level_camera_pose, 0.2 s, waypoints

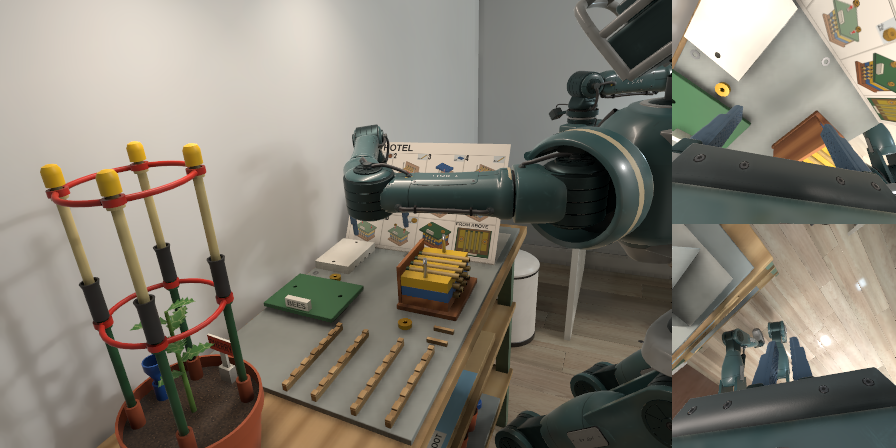R 573 372 1133, -1 100 -1, 84 1 55, 18. L 62 428 1028, 6 99 -10, 100 -5 3, 110. Base. Camera 566, -4 37 93, 99 11 0
R643593533499600499584501555018 L516607507506599490600495503110 B500500500

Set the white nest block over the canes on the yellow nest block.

R643593533499600499584501554018 L506610517501600494598497479110
